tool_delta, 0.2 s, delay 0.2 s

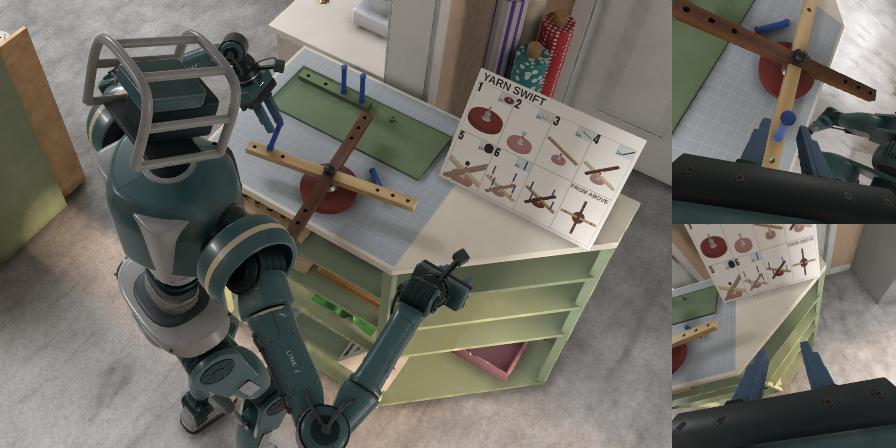R 257 1379 862, 46 64 61, 80 -1 -59, 42. L -143 1434 1338, 41 85 -34, -37 -18 -91, 34. Base. Camera 1598, 1 81 58, 100 -1 0

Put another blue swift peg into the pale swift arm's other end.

R500500500500500500500 L499500526500500500500 B500500500
